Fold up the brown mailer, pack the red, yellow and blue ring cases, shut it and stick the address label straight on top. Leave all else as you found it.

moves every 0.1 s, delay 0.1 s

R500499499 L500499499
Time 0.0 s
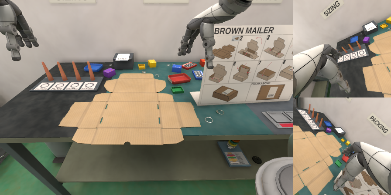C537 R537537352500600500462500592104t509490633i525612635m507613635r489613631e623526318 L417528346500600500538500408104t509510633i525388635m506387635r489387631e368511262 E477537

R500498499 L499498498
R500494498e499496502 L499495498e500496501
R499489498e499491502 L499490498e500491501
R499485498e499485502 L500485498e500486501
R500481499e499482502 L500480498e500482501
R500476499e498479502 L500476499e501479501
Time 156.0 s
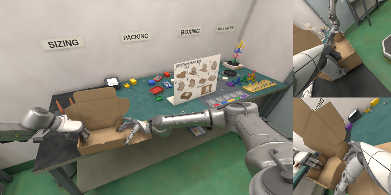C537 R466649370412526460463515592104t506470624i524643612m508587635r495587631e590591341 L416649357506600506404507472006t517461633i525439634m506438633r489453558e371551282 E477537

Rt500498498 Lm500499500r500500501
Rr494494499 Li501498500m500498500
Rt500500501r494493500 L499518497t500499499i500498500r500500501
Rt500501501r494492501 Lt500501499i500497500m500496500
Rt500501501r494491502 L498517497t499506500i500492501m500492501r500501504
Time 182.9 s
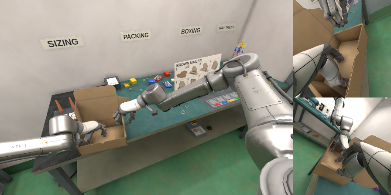C537 R470628369465594502407466486023t515531635i526570635m506570635r489543574e587556349 L434652360500600502445501416066t512491633i526410635m507409635r489457569e369567276 E477537

R500483499506509516500
R499482500505510515500
R498481500504513513500
R496479500503516509500
R495476499502518507500
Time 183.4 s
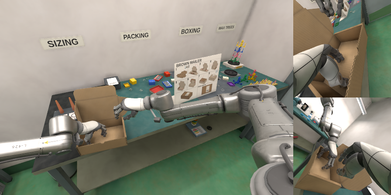C537 R469619369446582517416446497023t515531635i526570635m506570635r489544571e599575341 L434652360500600502445501416066t512492633i526410635m507409635r489457569e368567276 E477537

R494475498502519506500
R492474501500519504500
R487472504497519500500
R483470508495518497500e474477522
R482470509494518496500e468469525
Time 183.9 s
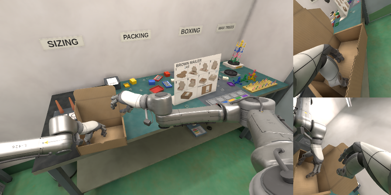C537 R465605371449579534424440524023t515531635i526570635m506570635r489544571e597582340 L434652360500600502445501416066t512492633i526410635m507410635r489457569e368567276 E477537

R482470509493518495500e465470524
R482469508493518495500e462472522
R482469509493517495500
R482469510493517495500
R483476512495518496500
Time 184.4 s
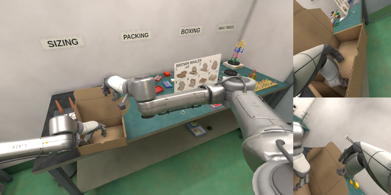C537 R458590376466586537432450554023t515531635i526570635m506570635r489544571e580567351 L434653360500600502445501416066t512492633i526410635m507410635r489457569e369567276 E477537

R483486517498519500500
R484495522501518503500e463503506
R484500525502518505500e465507504
R484502525503519505500
R484503525503519505500
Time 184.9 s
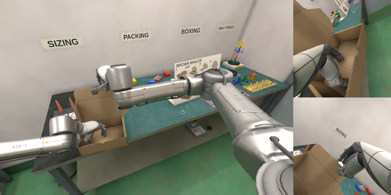C537 R449583387478588543457452576023t515531635i526570635m506570635r489544571e557565356 L434652360500600502445501416066t512491633i526410635m507409635r489457569e369567276 E477537

R487502520503514504500
R493502510502507502500
hold
hold
hold
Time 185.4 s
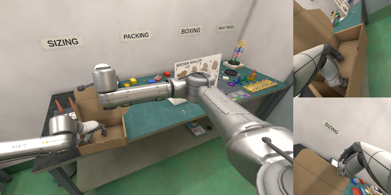C537 R445584394482585549472448581024t515531635i526570635m506570635r489544571e550567356 L435652360500600502445501416066t512491633i526410635m507409635r489457569e369567276 E477537

hold
R500500501
hold
R500500501
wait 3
R501506497495502499500t501504500i500497500m500497500
R501511493491504497500t501506500i500495500m500495500
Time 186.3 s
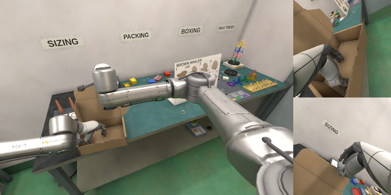C537 R445584394482586549472448581023t515531635i526570635m506570635r489544571e550567356 L435652360500600502445501416066t512491633i526410635m507409635r489457569e369567276 E477537

R501511493491504497500i500495500
R500508495493503497500t501505500i500495500m500495500
R500504497496502498500t501505500i500495500m500495500
Rt501505500i500495500m500495500
Rt501505500i500495500m500495500
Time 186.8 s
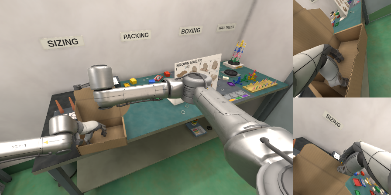C537 R446588391489592539475460588007t517539635i526563636m506563635r489544571e546568356 L435652360500600502445501416066t512491633i526410635m507409635r489457569e369567276 E477537

R501500499501500501500t501505500i500494500m500495500
R503501492507500503500t500500499i500499500m500495500e503505499
R505502483514500504500t501509497i499495498m500496498r500500499e505511498
R506504477518500505500t503525489i497488494m499490493r500500497e505515497
R506507476518500505500t505539480i495481491m499484489e504516497
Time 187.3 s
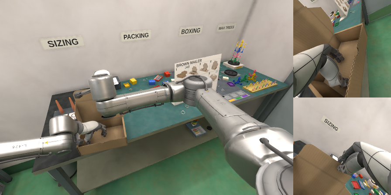C537 R447589387485585550477447582002t517541634i526560636m507559636r489544571e548570355 L435652360500600502445501416066t512491633i526410635m507409635r489457569e369567276 E477537

R506509476516500505500t505540477i495479490m499481488r500500497
R506513476515500505500t505538479r500500497
R506517477514500505500t504536479i498478489r500500497
R505520480513500504500t504534481i499477489m500479488r500500497
R502517489508500502500t504534479i498477489m500480488r500500497e498513496
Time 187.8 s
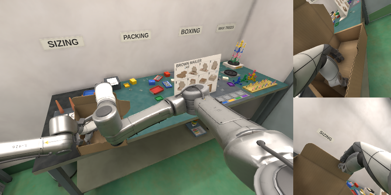C537 R450592375477566572482425563000t518549632i524561636m506561635r489544566e548579354 L434653360499600502445501416065t512491633i526409635m507409635r489457569e369567276 E477537

R500513497t504533480i497477489r500501497e498505498
Rt504532481r500501497
R498509503t504531482
R498509503t504530482r500501498
R499511501t503530482
R500515499500500500500t503529483r500501499
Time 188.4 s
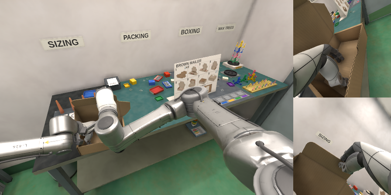C537 R451593373476561575483421559000t519552630i522563636m505563636r489545562e548582353 L434653360499600502445501416065t512491633i526409635m507409635r489457569e369567277 E477537

R500518498500499500500t503529483r500501499
R499519498t503528483m500476487
Rt503527483
R498515503498500499500t503526484
Rt503526484
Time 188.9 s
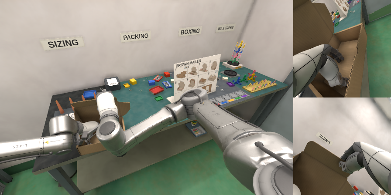C537 R451596371475559577484419557000t520555629i522566637m507565637r489546560e548584353 L434653361499600502445501416065t512491633i525409635m507410635r489457569e368568277 E477537

R497513504498500499500t503525484
Rt503525484
R497512505t503525484
R495510511t503525484
R493507517t503525484
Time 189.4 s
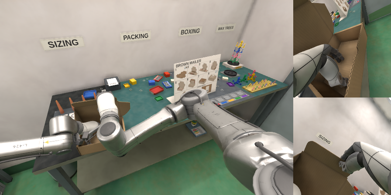C537 R451596371475559577484419556000t520555629i522566637m508565637r489546560e549584353 L434653361499600502445501416065t512491633i525409635m507410635r489457569e368567277 E477537

R493506521t503525484e500494502
R493505521t503525484e500494502
R493505520t503525484e500494502
R493506520t503525484
R493506520t503525484
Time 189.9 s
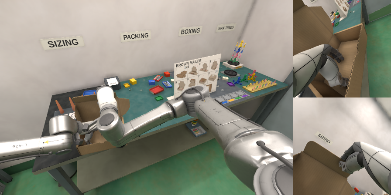C537 R449594380475560576483420557000t520555629i522566637m508565637r489546560e549580354 L434652360499600502445501416065t512491633i526410635m507410635r489457569e368567277 E477537

R493505519t503525484
R495505512t503526484
R497505505t503526484
Rt503526484
Rt503526484
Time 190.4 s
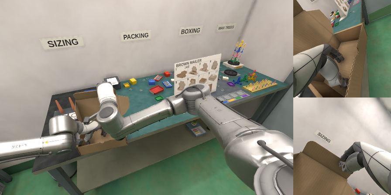C537 R448594386475560576483420558000t520555629i522566637m508565637r489546560e550579354 L434652360500600502445501416065t512491633i526410635m507410635r489457569e368567276 E477537

R498506500t503526484
R499509495502500500500t503526484
R501514489504500501500t503526484
R502518487503500501500t503526484e499510497
R501520488502499501500t503526484
R501520489t503527483
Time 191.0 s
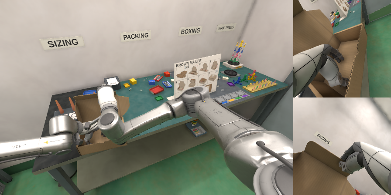C537 R449596382474556579484417554000t520554629i522566637m508565637r489546560e550582353 L434652360499600502445501416065t512491633i526410635m507410635r489457569e368567276 E477537

R501519490500499500500t503529483
R500514494t504530481i499474489m497475487
Rt504532479m498476487
Rt505534479m497476488
Rt505534478i496476490
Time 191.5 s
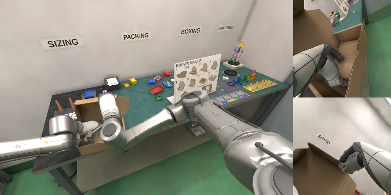C537 R450601378473553580485416551000t519550632i525564636m506565637r489546560e550586352 L434652360499600502445501416065t512491633i526410635m507410635r489457569e368567276 E477537

Rt505535478m499477488
R498505500498499499500t504527485i498481493m498482492
R500505499496499498500t501510496i504492498m499494498
R501505497494498498500t500499500i505500500m499500500
R501505495493498498500i502500500m499500500
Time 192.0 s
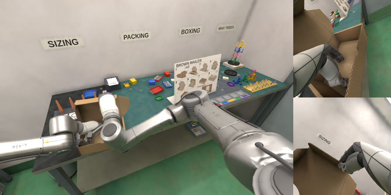C537 R450601378473555579484416552000t518549632i523565637m508565637r489546560e550585352 L434652360499600502445501416065t512491633i526410635m507410635r489457569e369567276 E477537

R501505495494498498500i501500500m500501500
R501509493495499498500t500500499i501500499
R502516492t500499499i500502499m500502499
R500523497t499491500i500504499m500504499r500499503e500509497
R498527504t498486500i500505498m499504497r500498506e500508497
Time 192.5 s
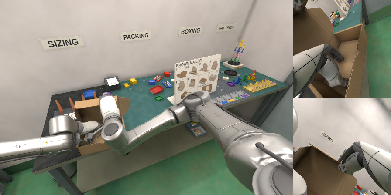C537 R451604374472561574481421558009t518545633i526569637m508571637r489546560e552587351 L434652360500600502445501416065t512491633i526410635m507410635r489457569e369567276 E477537

R497526512t497485501m499500497r500497507
R496522516t498491501i500501499m499497497r500498507
R495518520t499497501i500498500m499494498r500499505
R495514521t500501501m499494499
R497509515m500494500r500500502e500498501
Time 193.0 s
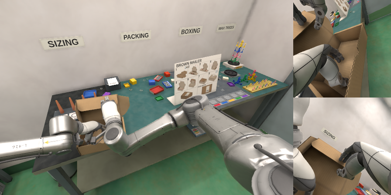C537 R449615380473561574480421558029t515529634i525573635m507576634r489543569e552590350 L434653360500600502445501416065t512491633i526410635m507410635r489457569e369567276 E477537

hold
Rm500497501
hold
Rm500499501
Rm500500501
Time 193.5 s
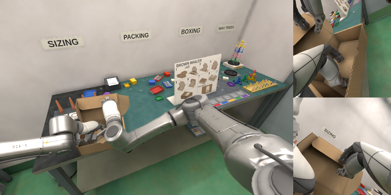C537 R449617383473562574480421558024t515530634i526571635m506570634r489543571e552590350 L434653360500600502445501416065t512491633i526410635m507410635r489457569e369567276 E477537

Rm500501501
hold
Rm500502501
R500501498499499500500
R500499483496498498500
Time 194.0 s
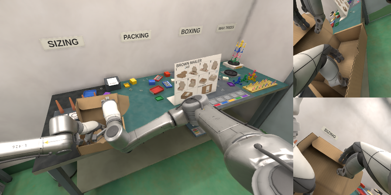C537 R449617383472562574480421559025t515530634i526571635m506571635r489543571e552590350 L434653360500600502445501416065t512491633i526410635m507410635r489457569e369567276 E477537

R500496467492496497500m501502501e501500500
R505490461491493496500e509493503
R511485465491490495500e519485505
R515485473491488495500e527482505
R516486481492486496500e532478504
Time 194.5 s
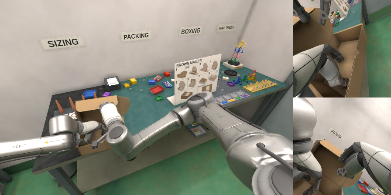C537 R452613367469573561468431565025t515530634i526571635m507573636r489543571e556587351 L435653360500600502445501416065t512491633i526410635m507410635r489457569e369567276 E477537

R516489488494485497500e537475503
R515490493495486497500
R510494496497491498500m499498499
hold
hold
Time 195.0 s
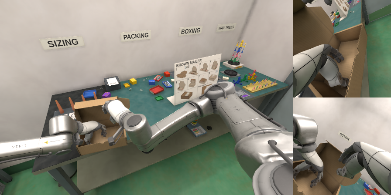C537 R458609361461579548452439562025t515530634i526571635m507572635r489543571e572576352 L434652360500600502445501416065t512491633i526410635m507410635r489457569e368567276 E477537

Rm500499500
R501500501499499499500t500498499i500502500m500502500
R508503502497494497500t499495499i500505500m500505500
R516505503494488494500t499491500i500509501m500509500
R521506503492484493500t498489500i500510500m500510500
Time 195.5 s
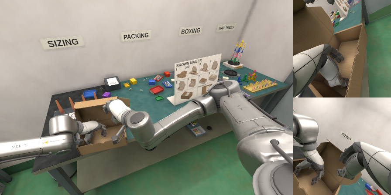C537 R460610361461581543446442561031t515528634i526574635m507574635r489543571e575574351 L435652360500600502445501416065t512491633i526410635m507410635r489457569e369567276 E477537

R521505503492483493500t498489500i500511500m500511500e539468491
R521505503492483493500t498489500i500511500m500511500e535466490
R521505504492484493500t499492500m500508500
R522505504492484493500
R522505504492484492500
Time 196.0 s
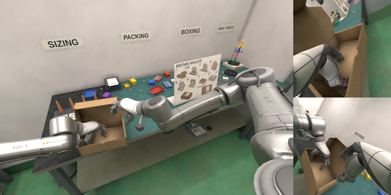C537 R471614362463591521424458549061t512512634i526590636m507590635r489543571e593560347 L434653360500600502445501416065t512491633i526410635m507410635r489457569e369568276 E477537

R522506507493483493500
R522507511495483495500
R523510519498483499500
R523513527501483502500
R524517531502482504500
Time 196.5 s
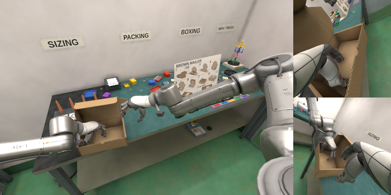C537 R483618368467594503409467526063t512511634i526590636m507590635r489543571e601547343 L434653360500600502445501416065t512491633i526410635m507410635r489457569e369568276 E477537

R524517531502482504500
R523516531503482504500
R520514532503482504500
R511510536502486503500
R502505541501491502500
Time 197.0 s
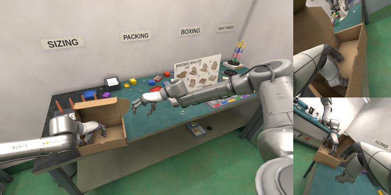C537 R495626385460591496409459494063t512511634i526590636m507590635r489543571e600552343 L434653360499600502445501416065t512491633i526410635m507410635r489457569e368568276 E477537

R491499546
R483496546500499500500
R469496526
R460498499
R475499477502502502500
